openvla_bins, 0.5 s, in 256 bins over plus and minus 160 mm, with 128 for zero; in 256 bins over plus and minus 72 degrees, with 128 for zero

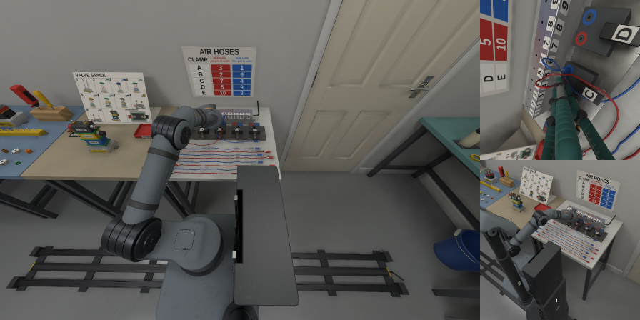R -138 -232 967, 0 -16 99, 86 50 8, 15. Base. Head -89 52. Camera 1543, 0 -62 -79

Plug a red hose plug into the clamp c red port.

128 134 135 128 128 128 0 128 128 128 128 128
